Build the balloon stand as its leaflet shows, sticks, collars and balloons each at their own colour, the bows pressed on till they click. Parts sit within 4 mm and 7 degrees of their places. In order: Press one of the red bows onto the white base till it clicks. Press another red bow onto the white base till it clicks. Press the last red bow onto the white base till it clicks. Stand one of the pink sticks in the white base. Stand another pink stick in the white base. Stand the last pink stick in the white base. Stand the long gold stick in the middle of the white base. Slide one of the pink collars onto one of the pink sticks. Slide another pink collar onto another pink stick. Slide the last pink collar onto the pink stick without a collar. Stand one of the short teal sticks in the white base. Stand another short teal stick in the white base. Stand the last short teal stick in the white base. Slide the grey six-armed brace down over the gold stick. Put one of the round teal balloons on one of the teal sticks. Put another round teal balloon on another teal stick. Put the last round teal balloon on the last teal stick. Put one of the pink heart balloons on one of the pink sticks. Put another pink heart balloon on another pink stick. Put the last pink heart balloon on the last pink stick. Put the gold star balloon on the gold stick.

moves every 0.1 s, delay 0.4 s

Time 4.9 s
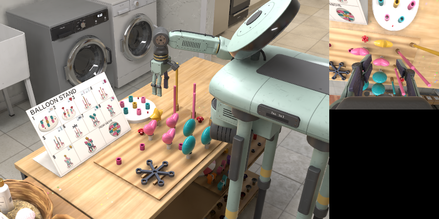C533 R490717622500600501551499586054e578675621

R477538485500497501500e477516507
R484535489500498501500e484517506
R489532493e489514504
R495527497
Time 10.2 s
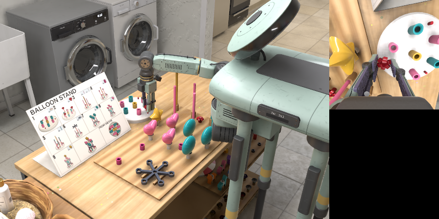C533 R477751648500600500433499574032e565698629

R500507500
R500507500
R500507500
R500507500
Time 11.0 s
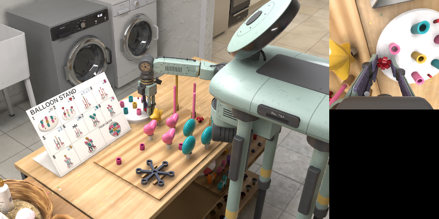C533 R477755649500600500433499574032e565700629

hold
R500506500
R500503500
R501500500
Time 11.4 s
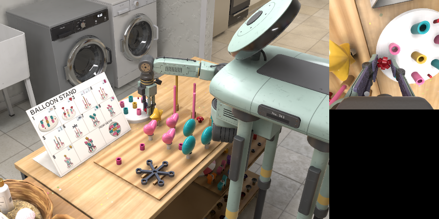C533 R477755649499600501433499574032e565701630

R501498500
hold
R500497500
hold
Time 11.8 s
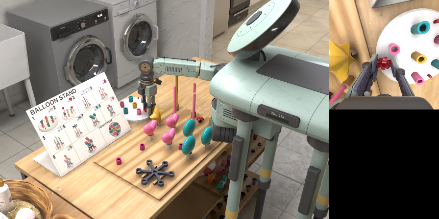C533 R477755649499600501433499574032e565701629

hold
R501497500500500500514
hold
hold
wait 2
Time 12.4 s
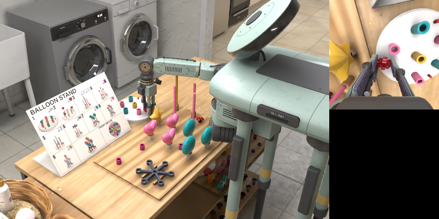C533 R477755649499600501433499574034e565701629

hold
R500495500
R500484500e499488499
R500471499
R502461496
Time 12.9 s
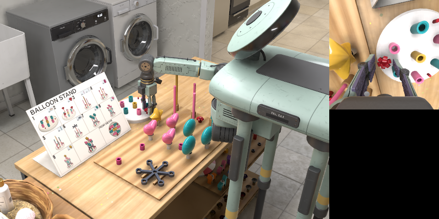C533 R477755649500600500433499574046e565700629

R508457486500503500500
R516458472500509501500e520476493
R524461459501516503500
R528468451501523505500
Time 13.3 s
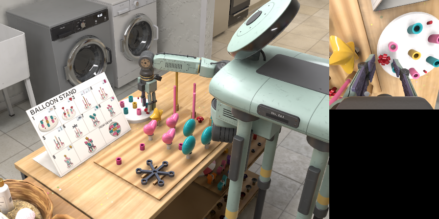C533 R477746648500600501433499574046e565694629

R532475450500526506500e544484484
R536477452499527506500
R543475460498528507500
R551473474498528507500e558493469
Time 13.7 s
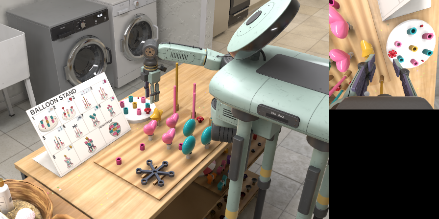C533 R484729635496600503446496584046e577686625

R555474493497528507500e560498464
R556475510497528507500e556504462
R555478524496527507500e549511464
R555482533496527507500e544513464
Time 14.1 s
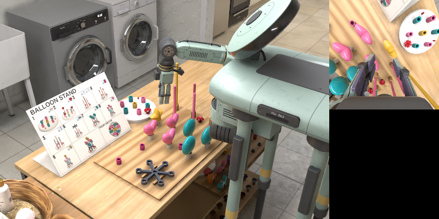C533 R500719618487599506483492598046e598681615

R550495534496521506500e534517470
R545512532498514504500e528523475
R534533524499508502500e522532482
R518552512e516536488
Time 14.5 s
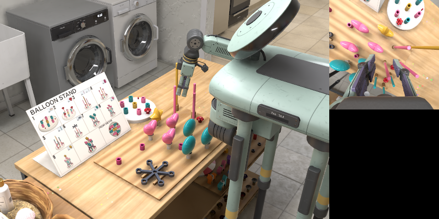C533 R523709623480598509522496597046e619684600

R504560503e511535492
R500559500e508532493
R500551500e505528495
R500543500
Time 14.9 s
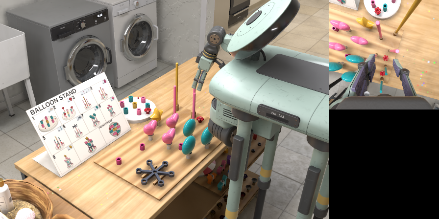C533 R539716634476596510539501592046e629696592

R500534499
R500527499
R500518500
hold
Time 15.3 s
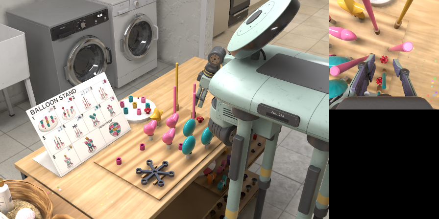C533 R539739635476597510539500592046e631709590

R500501500
hold
hold
R501511500500500500496e503503496
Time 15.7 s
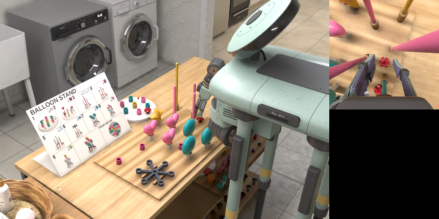C533 R539749635476597510539500592046e632714589

R501520499
R501522499
R500515500
R500508500
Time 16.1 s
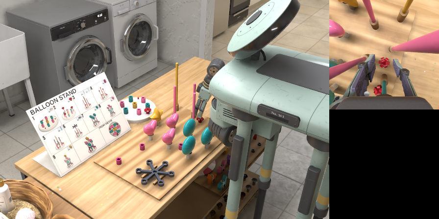C533 R539751635476597510539500592046e632714588

hold
hold
hold
hold
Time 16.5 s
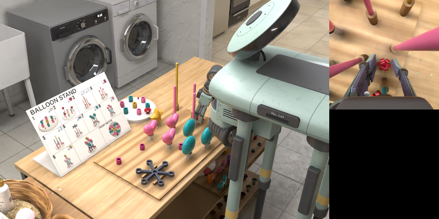C533 R540757634476597510539500592042e632718587

R501500500500500500460
R501500500500500500460
R500500500500500500460
hold
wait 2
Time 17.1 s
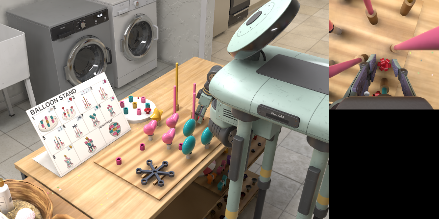C533 R540757634476597510539500592034e632718587

hold
hold
R500498500
R500489500
